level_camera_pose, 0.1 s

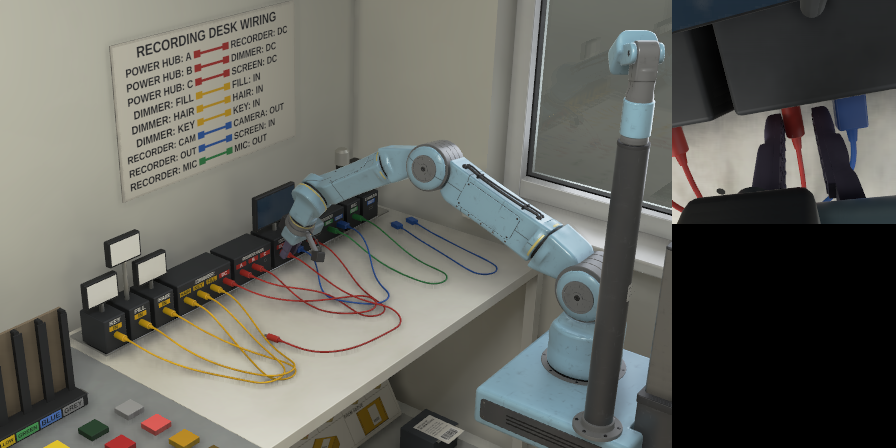R -113 1107 2270, -35 89 29, 63 0 77, 20. Base. Camera 1155, 0 41 91, 100 -1 0
R472777817465589529563500577020 B500500500

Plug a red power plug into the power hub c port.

R472776817464589529563500577027
